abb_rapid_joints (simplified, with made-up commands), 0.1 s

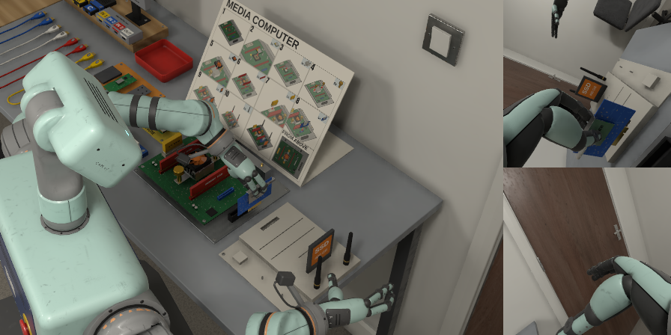R joints 1 14 -12 143 11 -72 111, 440 -177 257, 72 60 -34, 67 -73 11, 81, tips 13 -10 103, 18 89 104, 3 90 105. L joints 22 61 -29 109 101 -48 -43, 453 215 105, 34 -16 -93, -24 94 -24, 6, tips 13 -29 104, 18 -47 105, 3 -48 105. Torso joints 290. Base. Camera -85 -733 1306, 34 61 -72, 88 -48 1
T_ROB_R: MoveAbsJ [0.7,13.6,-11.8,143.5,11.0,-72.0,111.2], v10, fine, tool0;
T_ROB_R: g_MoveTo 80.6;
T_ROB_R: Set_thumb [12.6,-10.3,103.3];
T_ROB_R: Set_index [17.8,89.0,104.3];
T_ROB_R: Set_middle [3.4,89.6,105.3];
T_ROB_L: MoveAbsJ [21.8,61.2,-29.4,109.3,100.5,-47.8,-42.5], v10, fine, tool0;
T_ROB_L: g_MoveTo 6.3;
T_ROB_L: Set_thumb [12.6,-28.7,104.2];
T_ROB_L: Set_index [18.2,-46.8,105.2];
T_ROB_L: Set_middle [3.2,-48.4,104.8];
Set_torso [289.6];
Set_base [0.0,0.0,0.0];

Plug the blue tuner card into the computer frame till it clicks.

T_ROB_R: MoveAbsJ [0.7,13.6,-11.8,143.5,10.9,-72.0,111.2], v10, fine, tool0;
T_ROB_L: MoveAbsJ [15.8,66.9,-24.6,108.8,109.5,-49.0,-51.1], v300, fine, tool0;
T_ROB_L: g_MoveTo 0.0;
T_ROB_L: Set_thumb [13.5,-39.0,100.3];
T_ROB_L: Set_index [17.7,-41.0,103.2];
T_ROB_L: Set_middle [3.4,-44.9,103.3];
